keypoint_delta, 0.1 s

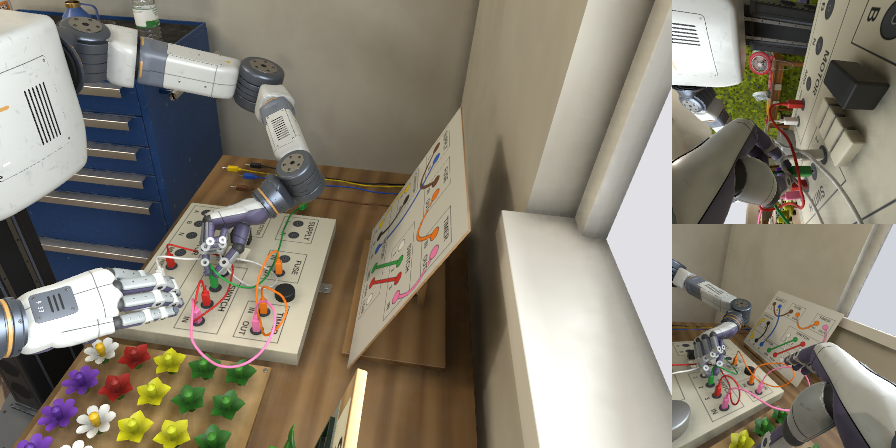R -251 473 449, 23 83 52, 83 -44 34, 96, tips 15 -12 123, 21 106 124, 4 106 125, -13 107 122, -28 104 102. L -199 592 659, -23 68 -69, 97 17 -16, 0, tips 12 -41 123, 16 -57 125, 7 -44 64, -10 -42 57, -22 -41 52. Base. Camera 661, 1 60 80, 100 -2 0

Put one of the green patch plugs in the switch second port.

R501500500500501499500501499t500500500i500500500r500500500 L503509500500500501500500501t505486494i503517493m500499499r499499500l500499500 B500500500
